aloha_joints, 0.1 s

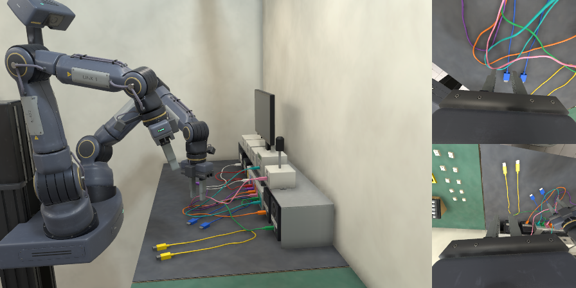R joints -104 17 -122 103 5 64 -34, 397 -308 273, 30 7 -95, -21 98 0, 20. L joints -16 51 27 85 -39 66 -75, 459 -43 82, -2 -2 -100, 73 -69 0, 33. Torso joints 456. Base. Camera 448 -1214 521, 7 97 -22, 100 -8 -4
[-0.272, 0.893, 0.471, 1.491, -0.683, 1.153, -1.313, 0.30, -1.808, 0.288, -2.137, 1.793, 0.086, 1.124, -0.588, 0.18, 0.456, 0.000, 0.000, 0.000]

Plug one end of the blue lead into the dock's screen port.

[-0.196, 0.933, 0.533, 1.457, -0.587, 1.150, -1.392, 0.30, -1.807, 0.288, -2.136, 1.793, 0.085, 1.124, -0.587, 0.18, 0.456, 0.000, 0.000, 0.000]
